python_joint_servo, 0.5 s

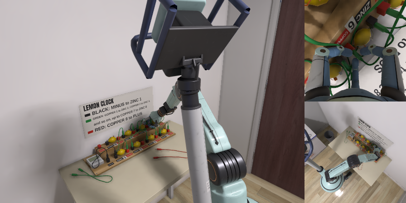R joints 26 37 84 76 40 -104, 661 -173 89, 68 31 -66, 62 22 75, 23, tips 0 -16 130, 18 11 132, -17 10 132. Torso joints 195. Base. Camera -300 563 697, 72 -60 -34, -65 -76 -4
arm.servo_j([0.455, 0.641, 1.473, 1.334, 0.700, -1.819])
arm.gripper.move(0.023)
arm.move_thumb(0.000, -0.016, 0.130)
arm.move_index(0.018, 0.011, 0.132)
arm.move_middle(-0.017, 0.010, 0.132)
torso.move(0.195)
base.move(0.000, 0.000, 0.000)

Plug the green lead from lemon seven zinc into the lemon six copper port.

arm.servo_j([0.460, 0.642, 1.474, 1.349, 0.709, -1.843])
arm.gripper.move(0.018)
arm.move_thumb(0.000, -0.017, 0.130)
arm.move_index(0.012, 0.006, 0.129)
arm.move_middle(-0.013, 0.007, 0.128)
